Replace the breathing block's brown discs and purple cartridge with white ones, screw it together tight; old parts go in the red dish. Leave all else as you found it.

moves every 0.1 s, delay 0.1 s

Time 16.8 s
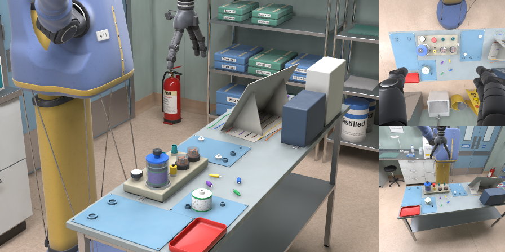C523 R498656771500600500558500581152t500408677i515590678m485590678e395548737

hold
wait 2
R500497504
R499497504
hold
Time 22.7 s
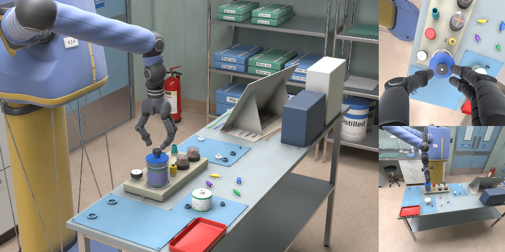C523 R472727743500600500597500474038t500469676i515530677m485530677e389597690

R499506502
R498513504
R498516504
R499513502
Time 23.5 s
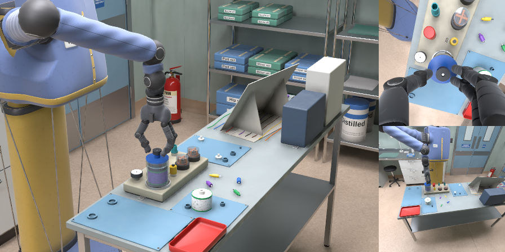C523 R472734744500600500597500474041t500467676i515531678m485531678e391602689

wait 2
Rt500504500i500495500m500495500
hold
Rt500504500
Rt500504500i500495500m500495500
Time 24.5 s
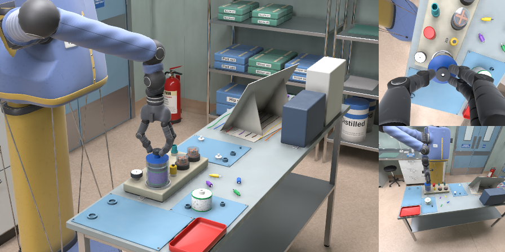C523 R472734744500600500597500474027t500474676i515524678m485524678e391602689

Rt500509497i500491497m500491497
Rt500519492i500483493m500482494
Rt500527488i500477491m500477491
hold
R499498501500489500500
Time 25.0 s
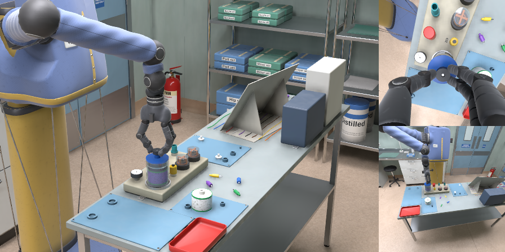C523 R472734744500600500597500474022t500477675i515522677m485522677e391602689

R499498500500470500500e500493502
R499498500500456500500t500525489
R500498500499450500500
R500497500500449500500e501491503
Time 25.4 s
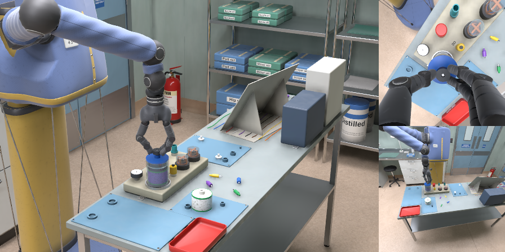C523 R472734744500600500598500519022t500477675i515522677m485522677e391600690

R500498500500450499500
R500498501500450499500e502491504
R500497501500449500500
R501498501500449500500e504491505
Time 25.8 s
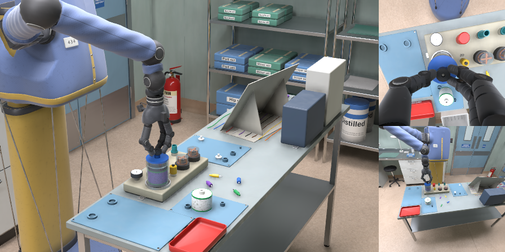C523 R472734743500600500561500579022t500478675i515522677m485522677e392596692

R501498501500450500500
R501497502500450499500e503490506
R501498502500450499500
R500498502500450500500e504491506
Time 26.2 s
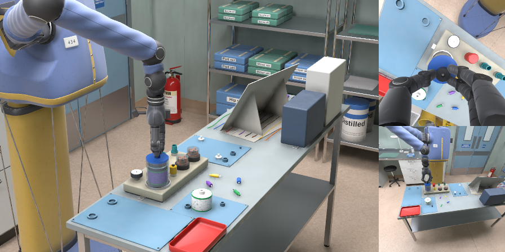C523 R472734743500600500493500600022t500478675i515521677m485522677e394591694

R500498502500449500500
R500498503500449500500e504490506
R500497503500450499500
R500498503500450499500e504489507
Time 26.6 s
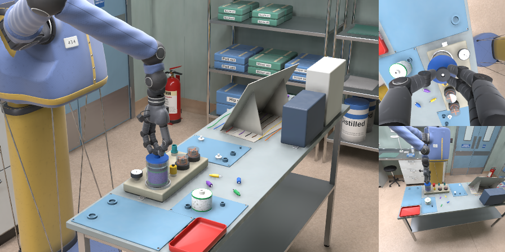C523 R473734743500600500429500570022t500477675i515521677m485522677e396587697

R499498503500450500500
R499498503500449500500
R499498503500449500500e505491507
R498498503501450500500
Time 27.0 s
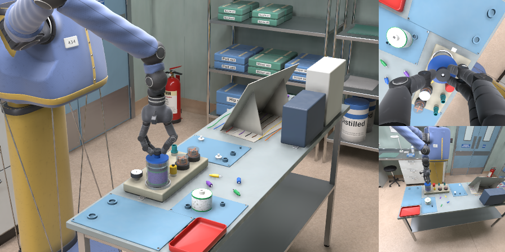C523 R473734744500600499400500505022t500477675i515521677m485522677e398582700

R498498503500450500500e505489508
R498498503500450500500
R498497503500449500500e504489508
R498498503501449500500e504490508
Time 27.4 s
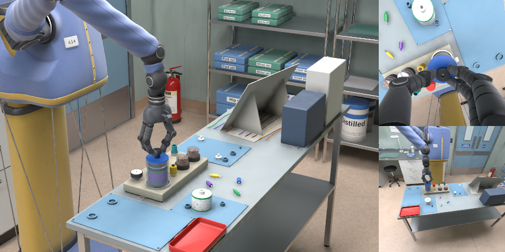C523 R473734744500600499422499438022t500477675i515521677m485522677e400577704

R497498502501450500500
R497497502500450499500
R497498502500450499500
R497498501500450500500e501499501
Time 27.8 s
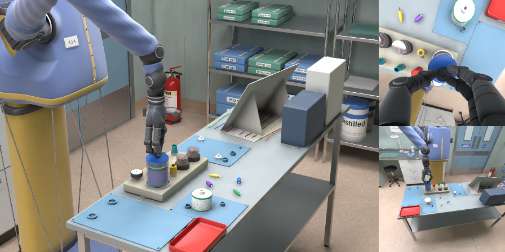C523 R473734744501600499483500401022t500477675i515521677m485522677e402573708

R497498501500450500500e499503498
R497498501500450500500e498504497
R498498501500464500500
R498498501500484500500
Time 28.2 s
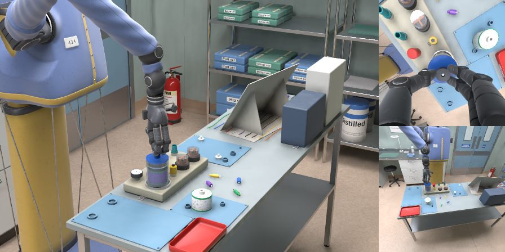C523 R472734744500600499551499414022t500477675i515522677m485522677e401572709

hold
hold
R499499501500500500500
hold
hold
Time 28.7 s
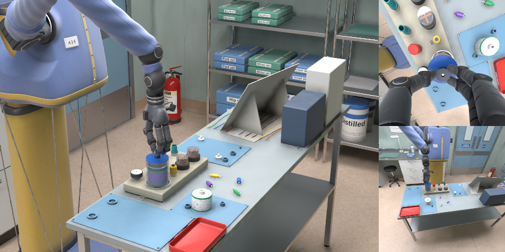C523 R472734744501600499557499418022t500477675i515521677m485522677e401571709

hold
R499498501500502500500t500519492i500485495m500484495e498507495
R498498501500504501500t500507498i500495499m500494499e496511491
R498498501500504501500t500499500i500501500m500501500e495514488
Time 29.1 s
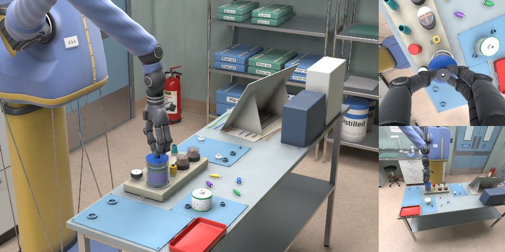C523 R472734744501600500556499417022t500477675i515522678m485522678e401572708

R498498501500504500500t500498500i500502500m500502500e494514488
R499499501500504500500t500497499i500503499m500503499e494514488
R499499501500507500500e494519486
R501498502500522500500t500498500e488538474
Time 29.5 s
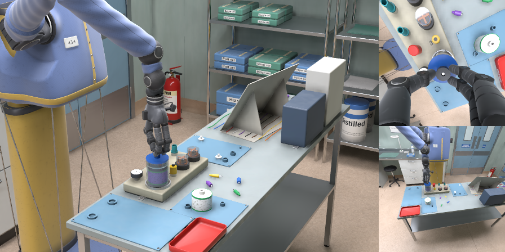C523 R472734744500600500552500414028t500474675i515525678m485525677e399576704

R501499502500538500500t500499500m500501500e483554466
R500500501500548501500t500499501i500502501m500501501
R500499501499551501500t500499501m500502501
R501498502499551501500t500499501
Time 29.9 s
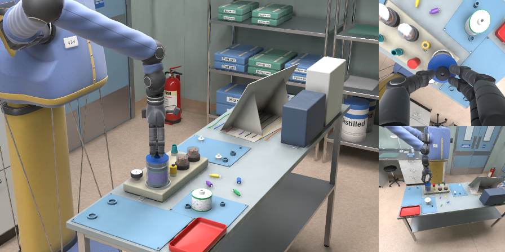C523 R472734744500600500500500400031t500473676i515526677m485526678e394592694

R502498503499551500500
R501499502500551500500t500499500
R500499500500551500500i500501500e496510495
R500499500499551500500t500498500m500501500
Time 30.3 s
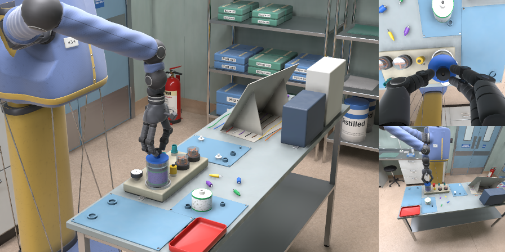C523 R473733744500600500433500426033t500472676i515527678m485527678e393598691

R501498500499551500500
R501499501500551500500
R500499501500551500500e496510495
R499499501500551501500
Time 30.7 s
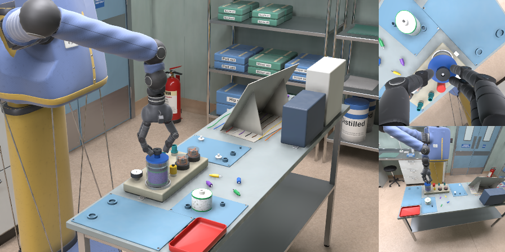C523 R473734744500600500400500490035t500470676i515528678m485528678e392602690

R500498501499551501500
R499499500499552500500e496511495
R499499501499552500500
R498498501500551500500e496509496
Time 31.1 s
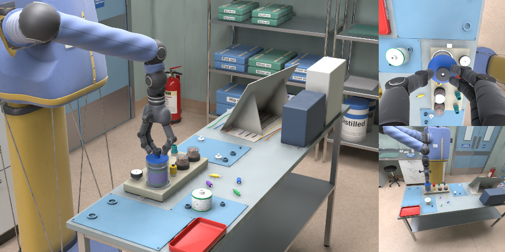C523 R473733743500600499420501560036t500470676i515528678m485528678e391605688

R499499501500549500500e497502498
R499499501500547500500
R499498502500548501500e500505499
R499498501500550501500
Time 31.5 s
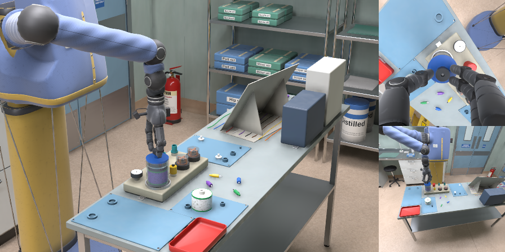C523 R472734743500600500478500598036t500470676i515528678m485528678e390607687

R499499501499551500500e498509497
R498500502499551500500
R499498502500550500500e497509497
R499498502500550500500
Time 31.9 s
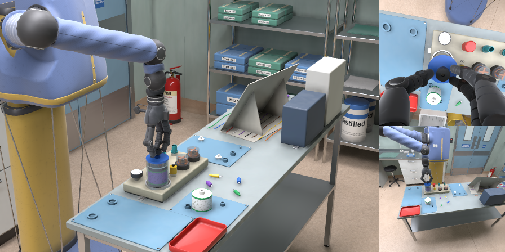C523 R472734743500600499549501587036t500470676i515528678m485528678e390610686

R498499502500549500500e498508498
R499499503500549500500
R500498503500549500500
R499499502500549500500e498509498
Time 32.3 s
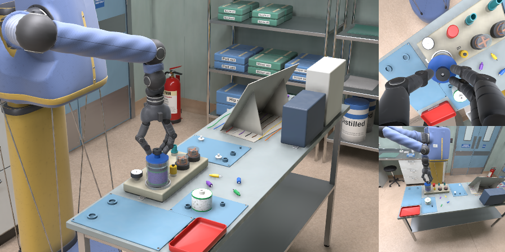C523 R472733744500600500594500534036t500470676i515528678m485528678e389612685

R499499502500545500500
R499498502500529500500
hold
R500499502500502500500
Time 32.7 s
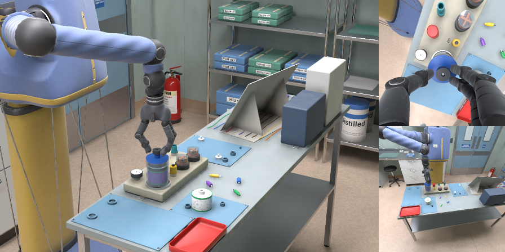C523 R472733744500600500599500483036t500470676i515528678m485528678e388615685

R500499502
hold
hold
hold
R500498502499498500500t500504500i500495500m500495500e501495501
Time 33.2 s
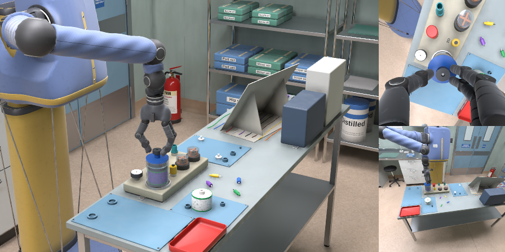C523 R472733744500600500598500483036t500470676i515528678m485528678e388615685

R500499502499497500500e503491503
R500499502500497500500i500495500m500495500e503489504
R499499501500497500500t500504500i500495500m500495500e499489502
R499498501500497500500t500504500i500495500m500499500
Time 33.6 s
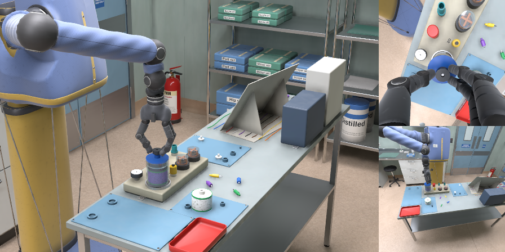C523 R472734744500600499599500486028t500474676i515524678m485524678e389612686

R499498501500497500500t500499500i500499500
R499498501500497500500t500509497i500492497m500491497
R500499501500494500500t500519492i500484494m500483494
R500499501500478500500t500521491i500482493m500482493
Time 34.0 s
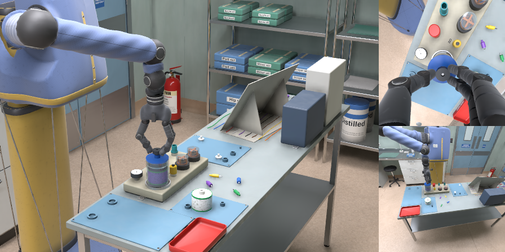C523 R472733744500600499600500491024t500476676i515522678m485522678e389610686

R500498501500461500500t500520492m500483494e500495501
R500498501500452500500t500520492i500482493m500483494
R500497501500450500500t500523490i500480492m500481493e501493502
R500497501500451500500t500526489i500478492m500479492
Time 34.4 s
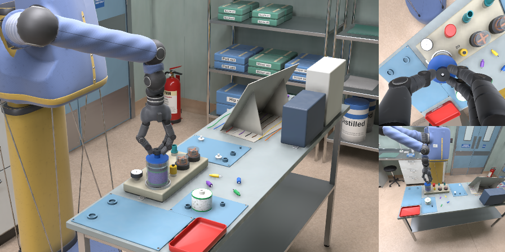C523 R472734744500600500590500544021t500477675i515521678m485521677e390608687

R501498501500452500500
R501498501500453500500
R501497501500453499500i500479491
R501498501500451499500
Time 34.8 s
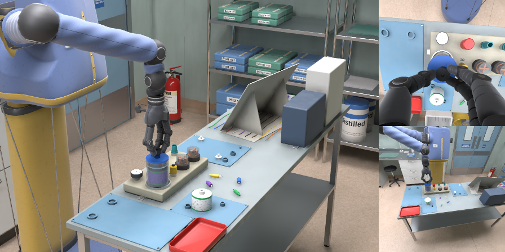C523 R472734743500600500541500591021t500477675i515520678m485520677e391606688

R501498501500450500500
R501497501500450500500e503493504
R501498502500450500500
R501498502500450499500e502491504
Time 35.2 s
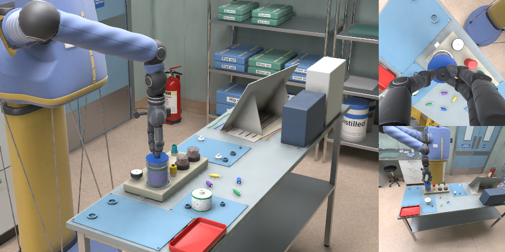C523 R473734743500600500471500596021t500477675i515521678m485521678e391604689

R501497502500450499500
R500498503500450500500
R500498503500450500500e503492504
R500498503500450499500
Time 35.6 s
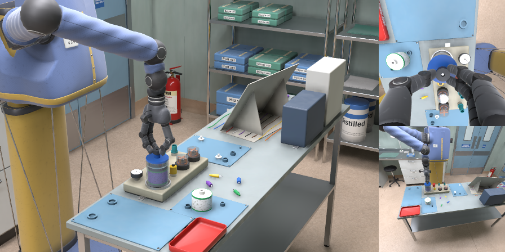C523 R473734744500600500415500553021t500477675i515521678m485521678e392600690

R500497503500450499500e501490504
R500497503500450500500
R499498503500450500500
R499498503500450500500e501492503
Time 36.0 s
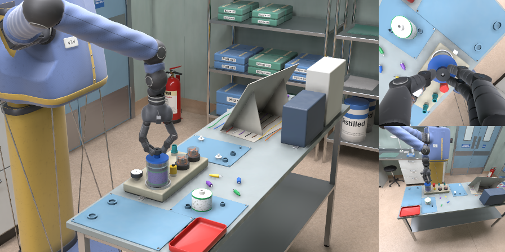C523 R473733744500600499401500484021t500477675i515521678m485521678e394595693

R499498503500450499500
R499498503500450500500e501489504
R498498503500450500500
R498498502500450500500e501491504
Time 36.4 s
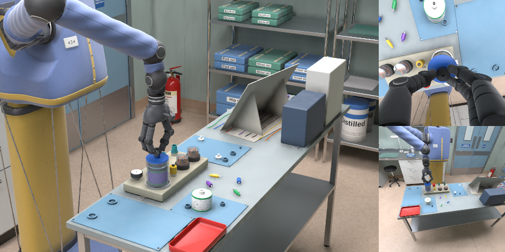C523 R473733744500600499436499423021t500477675i515521678m485521678e395591695

R498498502501450500500
R498498502501450500500e501491504
R498497502500450500500
R498498502500450500500
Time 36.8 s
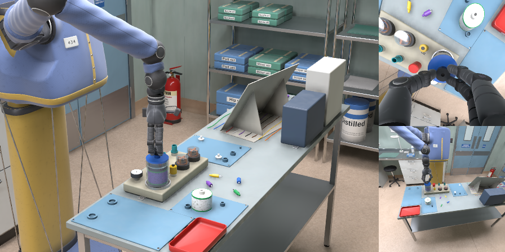C523 R473733744500600499503499400021t500477675i515521678m485521678e396587697

R498498501501453500500e501492505
R498497501501468500500
hold
hold
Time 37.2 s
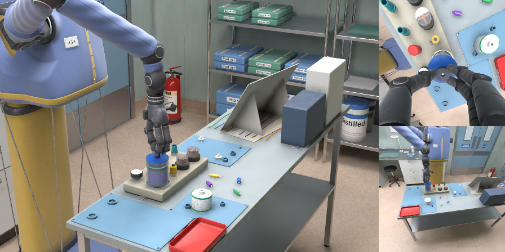C523 R472733744500600499555500416021t500477675i515521678m485521678e397582700

hold
R499498502500502500500t500514495i500487496m500488496e497507495
R499498502500503500500t500501500i500499500m500499500e496512492
R499498502500504500500t500499500i500501500m500501500e495515490
R499498502500504500500t500498500i500502500m500502500e495515491
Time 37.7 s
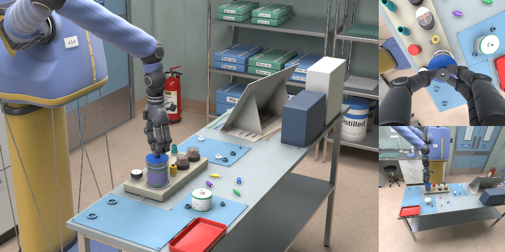C523 R472733744500600499554499416022t500477676i515522678m485522678e396584699

R499499501500504500500t500497499i500503499m500503499e495515491
R499499501500506500500t500497499i500503499m500503499e494519489
R500498501500521500500t500497500e494523488
R500499502500538500500t500499500i500502500
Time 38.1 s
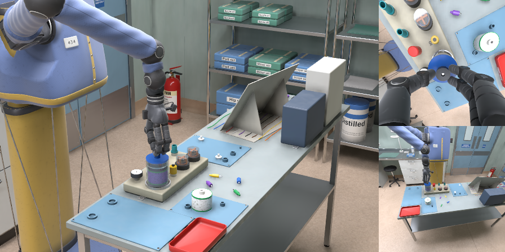C523 R472733744500600500548500412029t500474675i515525678m485525678e394590695

R501499502499548501500i500501500
R501499502499551501500i500502500m500502500
R502499502499551500500t500499501m500502501e499512495
R501499501500551500500t500498501
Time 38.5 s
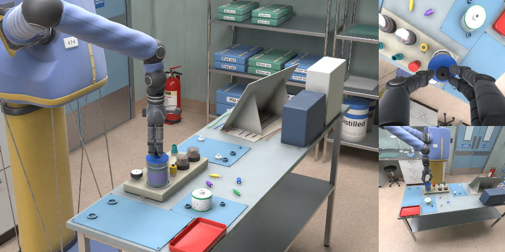C523 R472733744500600499488499401032t500472675i515527678m485527677e393596692

R500498501500551500500e496509495
R500499500499551500500
R501498500499551500500
R501499501500551500500e497512495
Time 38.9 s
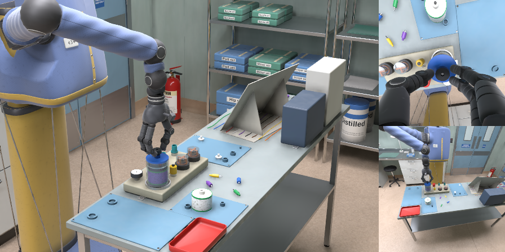C523 R473733744500600499425500434035t500471676i515528678m485529678e392600690

R500499501500551500500
R500498501499551500500
R499499501499551500500e497509496
R499499501500551500500
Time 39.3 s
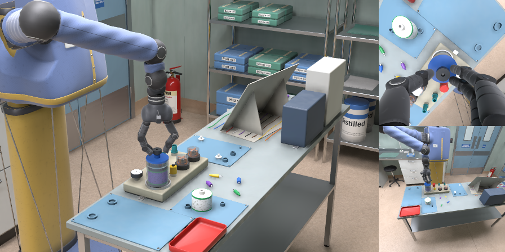C523 R473733744500600499400500502035t500471676i515528678m485529678e391604688

R499498500500550500500e497508497
R499498500500549501500e499501499
R500498501500547500500
R499499502499548500500e499507498
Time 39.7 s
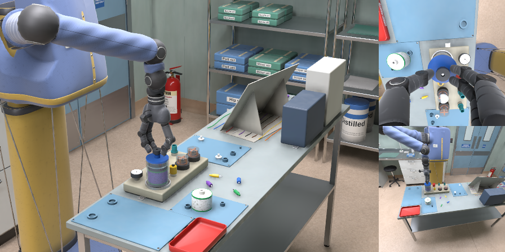C523 R473733743500600500426500567035t500471676i515528678m485529678e391606688

R498499501499550500500
R499499501500551500500e497508497
R498499501500551500500
R499498502500551500500
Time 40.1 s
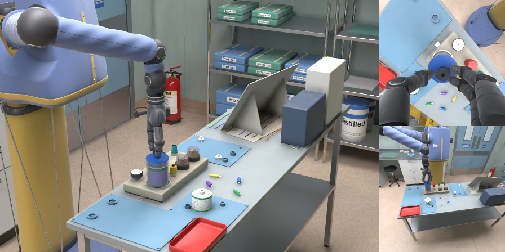C523 R473733743500600499488501599035t500471676i515528678m485529678e390609687

R499498502500551500500e497509497
R498499502500551501500
R499499503500551501500
R499499503500551500500e499510498
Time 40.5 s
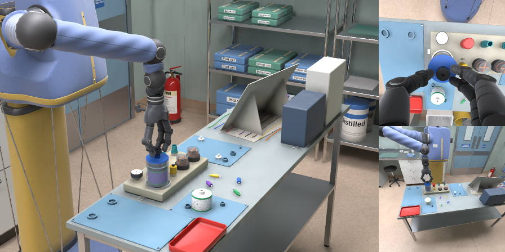C523 R472733743500600499557500582035t500471676i515528678m485529678e389612686

R499499502499551500500
R499498502499550500500e497506497
R499499502500549500500
R500498502500543500500
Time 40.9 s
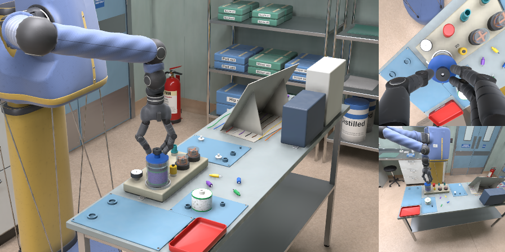C523 R472733744500600499597500523035t500471676i515528678m485529678e389615685

R500499502500526500500
hold
R499499502
hold
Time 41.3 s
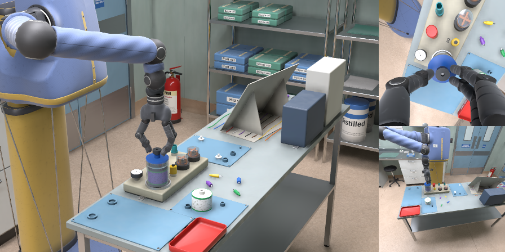C523 R472733744500600499598500482035t500471676i515528678m485529678e388617684

hold
R500499502500499500500t500501500i500499500m500498499e500494501
R500499502500497500500t500504500i500496500m500494499e502490503
R500498502500497500500m500495500e501488503
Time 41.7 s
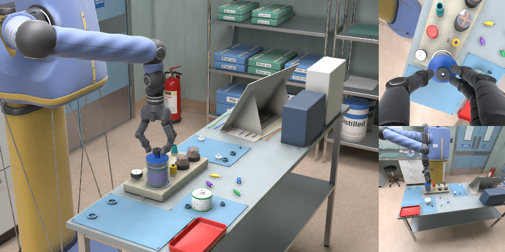C523 R472733744500600500599500483035t500471676i515528678m485528678e389616685

R499498501500497500500t500504500i500496500m500496500e499489502
R499498501500497500500t500504500i500496500m500496500
R499498501500497500500t500504500i500496500m500495500
R500499502500497500500t500499500i500496500m500500501
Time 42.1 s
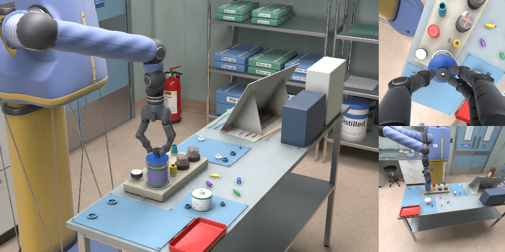C523 R472733744500600499599500488026t500475676i515524678m485524678e389611686

R500499502500494500500t500509497i500493498m500493498
R500499501500478500500t500520492i500486495m500485494
R499499501500461500500t500523490i500485494m500483493e500497501
R500498500500452500500t500520492i500486495m500485494
